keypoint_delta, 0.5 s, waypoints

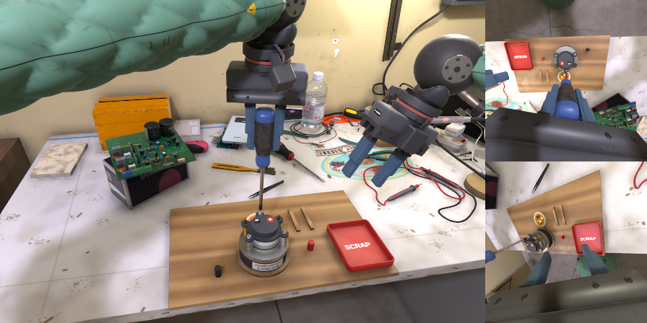R 218 338 465, -42 91 -7, 89 42 16, 60. L 35 263 450, 0 100 0, -100 0 9, 29. Camera 1261, 0 56 83, 100 -1 0

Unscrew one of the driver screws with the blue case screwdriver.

L500508500528500497471500502
